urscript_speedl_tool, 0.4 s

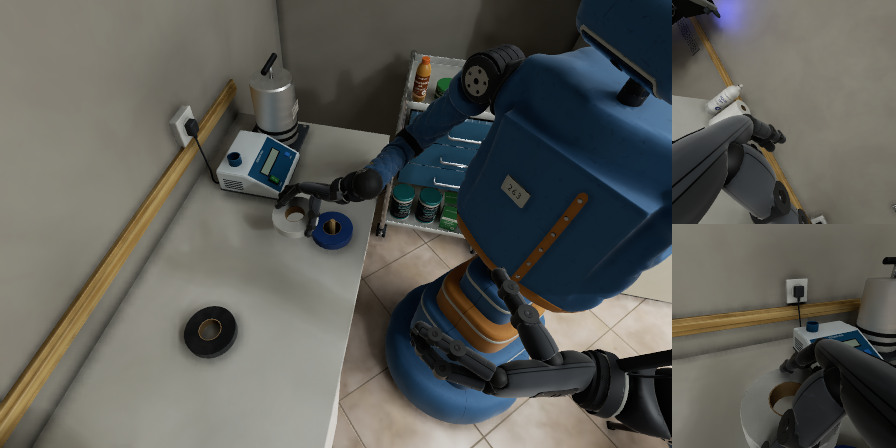R -100 758 602, -54 77 -34, -64 -11 76, 96, tips 17 -14 121, 28 96 126, 6 114 123, -18 111 119. L 150 395 185, -55 -2 84, 83 -14 54, 96, tips 17 13 122, 29 -106 123, 6 -107 125, -18 -107 121. Camera 881, 1 79 61, 100 -1 0

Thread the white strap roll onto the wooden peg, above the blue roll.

speedl(in_tool([-0.060, -0.031, -0.048, 0.00, 0.04, 0.00]), a=5) # right
rq_move(21) # right
set_thumb([0.000, 0.000, 0.000]) # right
set_index([0.000, 0.003, 0.000]) # right
set_middle([0.000, 0.000, 0.001]) # right
set_ring([0.000, 0.000, 0.000]) # right
speedl(in_tool([0.000, 0.000, 0.000, 0.00, 0.00, 0.00]), a=5) # left
rq_move(0) # left
set_thumb([0.000, 0.000, 0.000]) # left
set_index([0.000, 0.000, 0.000]) # left
set_middle([0.000, 0.000, 0.000]) # left
set_ring([0.000, 0.000, 0.000]) # left
